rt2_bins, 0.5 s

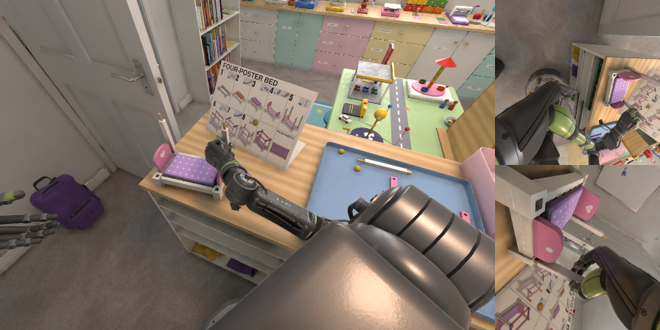R 519 -286 146, 61 -76 -19, 78 62 1, 14, tips 15 32 124, 24 61 126, 6 62 125, -10 42 57, -22 42 52. L 504 174 247, -24 -96 -18, -18 -14 97, 96, tips 15 12 123, 21 -106 124, 4 -106 125, -13 -107 122, -28 -104 102. Base. Head -37 49. Camera 85 -46 620, 52 -39 -76, -61 -80 0

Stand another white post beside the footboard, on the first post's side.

0 128 128 121 128 128 128 255 128 128 128 128 128 128 128 128 128 128 128 128 128 128 128 128 128 128 128 128 128 0 128 128 128 128 128 128 128 128 128 128 128 128 128 128 128 128 128 128 128 128
